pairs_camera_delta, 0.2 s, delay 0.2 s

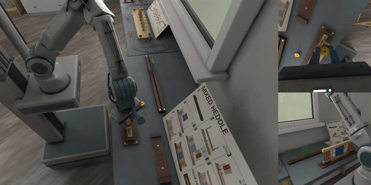R -46 124 708, 1 60 80, -74 54 -40, 25. Camera 790, -1 -61 -79

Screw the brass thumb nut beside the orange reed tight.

position x=-1 y=+0 z=+0 rotation rx=-0.3 ry=-0.1 rz=+0.9 grip=+11
